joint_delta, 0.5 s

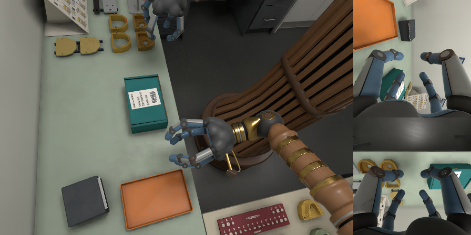R joints 51 95 -106 121 79 -71 27, 611 -201 1046, 14 0 -99, 70 71 10, 70, tips 0 -45 179, 44 0 178, 0 45 178, -45 0 179. L joints 59 84 -139 133 -25 -80 -19, 642 256 1017, 94 1 -34, 24 71 67, 70, tips 0 44 179, 45 0 179, 0 -45 179, -45 0 179. Torso joints 438. Base. Camera 744 397 1624, -19 -37 -91, -97 20 12

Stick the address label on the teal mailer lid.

done
